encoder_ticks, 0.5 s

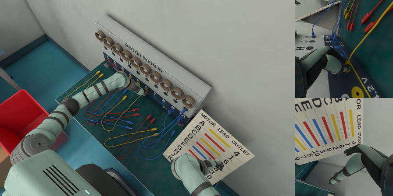R joints 126 73 -114 128 -150 111 -140, 458 -298 285, -10 -56 -82, 98 -18 0, 81, tips 13 -10 103, 18 89 104, 3 90 105. L joints 48 38 -24 67 96 -64 -75, 653 224 67, 58 2 -81, -3 100 0, 0, tips 15 -31 104, 14 -50 105, 5 -38 53. Torso joints 226. Base. Camera 225 -132 1075, 36 27 -89, 66 -75 4
3487,2882,752,3507,336,3315,458,81,13,-10,103,18,89,104,3,90,105,2594,2478,1776,2809,3140,1318,1191,0,15,-31,104,14,-50,105,5,-38,53,226,0,0,2048

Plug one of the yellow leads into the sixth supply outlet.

3484,2878,753,3502,337,3313,458,81,13,-10,103,18,89,104,3,90,105,2616,2464,1780,2757,3146,1318,1160,0,16,-59,90,19,-22,90,5,-38,53,226,0,0,2048
